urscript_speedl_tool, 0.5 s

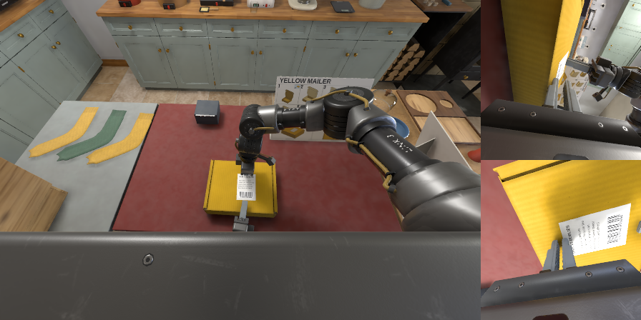R 25 676 336, -3 100 -1, -7 -1 -100, 7. L 16 672 190, 16 21 96, 1 -98 21, 12. Base. Head 0 60. Camera 755, 0 87 50, 100 0 0

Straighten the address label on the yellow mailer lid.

speedl(in_tool([-0.001, -0.020, 0.000, 0.00, 0.00, 0.00]), a=5) # right
rq_move(235) # right
speedl(in_tool([0.000, 0.000, 0.000, 0.00, 0.00, 0.00]), a=5) # left
rq_move(225) # left
set_base([0.000, 0.000, 0.000])
set_head([0.00, 0.00])
